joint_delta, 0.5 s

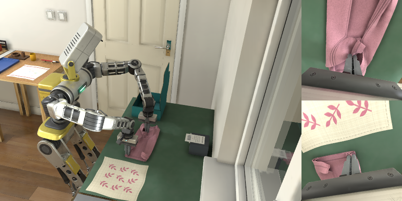R joints 100 25 -124 102 -87 59 -13, 414 -100 21, 0 0 -100, -100 5 0, 2. L joints 96 28 -119 89 96 -64 -34, 472 134 28, 0 0 -100, -100 5 0, 2. Torso joints 369. Base. Camera 783 -1314 1124, -17 84 -51, 97 23 5

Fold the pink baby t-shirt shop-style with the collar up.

R500500500499501500499498 L504521495525490503506498 B500500500
